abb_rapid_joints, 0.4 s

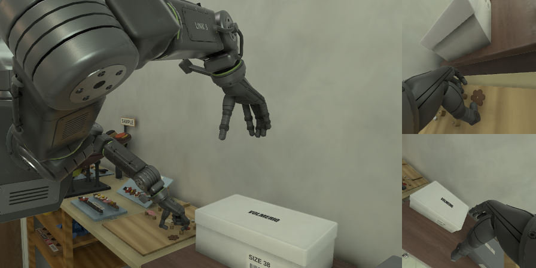R joints 37 121 -12 124 111 -64 26, 372 -373 419, 0 0 -100, 100 0 0, 81, tips 13 -10 103, 18 89 104, 3 90 105, -11 90 102, -24 88 86. L joints 81 28 -113 96 51 -33 43, 511 7 34, 0 0 -100, -67 75 0, 28, tips 12 -11 91, 13 -67 92, 5 -37 62, -8 -34 55, -18 -33 50. Torso joints 759. Base. Camera -104 -767 494, 68 72 -13, 73 -68 2
T_ROB_R: MoveAbsJ [36.9,121.0,-11.8,124.0,111.4,-64.2,25.8], vmax, fine, tool0;
T_ROB_R: g_MoveTo 80.6;
T_ROB_R: Set_thumb [12.5,-10.4,103.3];
T_ROB_R: Set_index [17.7,89.0,104.3];
T_ROB_R: Set_middle [3.3,89.6,105.3];
T_ROB_R: Set_ring [-10.5,89.9,102.2];
T_ROB_R: Set_little [-23.7,87.8,85.8];
T_ROB_L: MoveAbsJ [80.8,27.7,-112.7,96.0,50.6,-33.0,43.4], vmax, fine, tool0;
T_ROB_L: g_MoveTo 27.9;
T_ROB_L: Set_thumb [12.4,-11.4,91.0];
T_ROB_L: Set_index [13.0,-67.1,91.7];
T_ROB_L: Set_middle [5.2,-36.5,62.2];
T_ROB_L: Set_ring [-7.9,-33.8,55.1];
T_ROB_L: Set_little [-18.1,-33.3,49.6];
Set_torso [758.9];
Set_base [0.0,0.0,0.0];

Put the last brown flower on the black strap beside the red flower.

T_ROB_L: MoveAbsJ [80.9,28.0,-112.7,96.3,50.5,-32.9,43.4], vmax, fine, tool0;
T_ROB_L: g_MoveTo 28.4;
T_ROB_L: Set_index [13.0,-68.0,91.5];
T_ROB_L: Set_middle [5.2,-36.2,62.2];
T_ROB_L: Set_ring [-8.0,-33.7,55.2];
T_ROB_L: Set_little [-17.9,-33.4,49.3];
Set_base [0.0,-0.1,0.0];
